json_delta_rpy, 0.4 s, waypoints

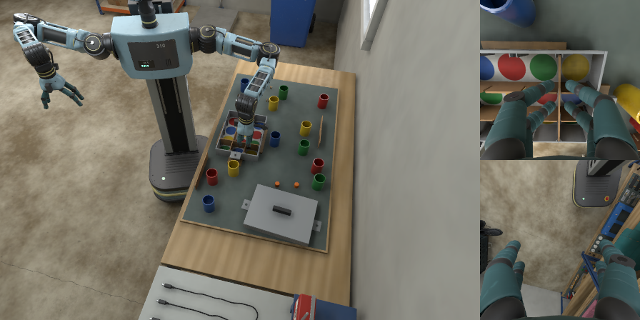R 296 -370 232, 0 0 -100, 0 100 0, 112, tips 19 -66 131, 19 66 131, -19 66 131, -19 -66 131. L 456 353 65, -1 0 -100, 94 -35 -1, 15, tips 19 15 131, 19 -16 131, -19 -14 131, -19 15 131. Base. Camera 1359 204 1135, -60 8 -80, 13 99 1

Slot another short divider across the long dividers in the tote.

{"right": {"position": {"x": 0.0, "y": -0.1, "z": -0.1}}, "left": {"position": {"x": 14.2, "y": -33.9, "z": 34.1}, "rotation": {"roll": 0.0, "pitch": 0.0, "yaw": 16.0}, "grip": 0.15, "thumb": {"thumb_x": 0.0, "thumb_y": 1.0, "thumb_z": 0.0}, "index": {"index_x": 0.0, "index_y": -1.0, "index_z": 0.0}, "middle": {"middle_x": 0.0, "middle_y": -2.0, "middle_z": 0.0}, "ring": {"ring_x": 0.0, "ring_y": 1.0, "ring_z": 0.0}}}
